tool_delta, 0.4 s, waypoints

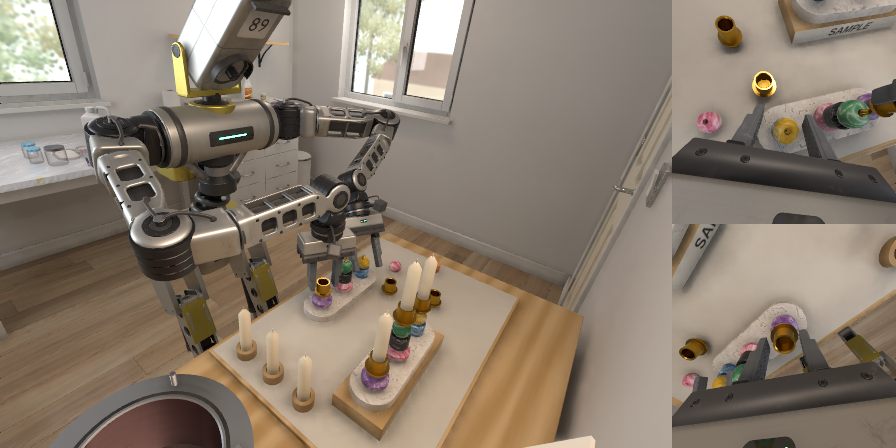R 8 461 594, 0 100 0, -93 0 -38, 42. L 114 482 702, 24 82 -53, -91 0 -42, 54. Base. Camera 1372, 4 47 88, 100 -7 0

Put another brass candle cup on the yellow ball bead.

R499509459501511477500 L523490502520480466488 B500500500
